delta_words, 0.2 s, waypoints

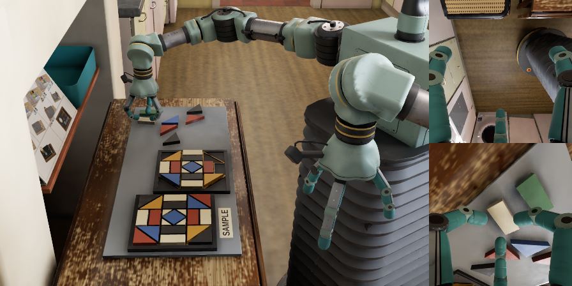R -218 819 1502, 0 100 0, 93 0 38, 41, tips 0 -29 133, 25 14 133, -25 15 133. L 218 547 679, 0 100 0, -51 0 86, 142, tips 0 82 147, 71 -41 147, -71 -41 147. Base. Camera 1600, 1 52 85, 100 -1 0

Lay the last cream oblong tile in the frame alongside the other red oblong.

R right 1 up 1 near 2 tipaway 0 close 1t500501500i500500500m500500500 L right 0 tipaway 0 B500500500
